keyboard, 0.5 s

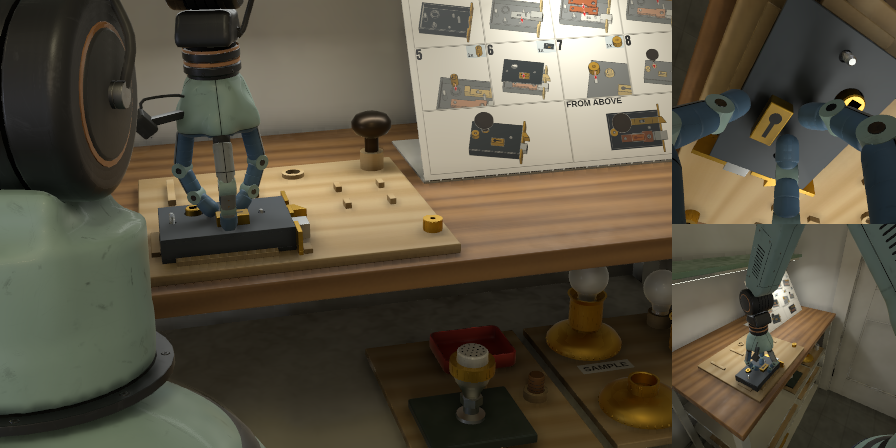R -133 367 958, 1 100 1, -20 0 98, 32, tips 0 -35 146, 15 12 146, -15 12 146. Base. Camera 424, -1 38 93, 100 3 0

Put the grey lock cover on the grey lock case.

> x6 thumb 0 4 0 index 0 -2 0 middle 1 -4 -1
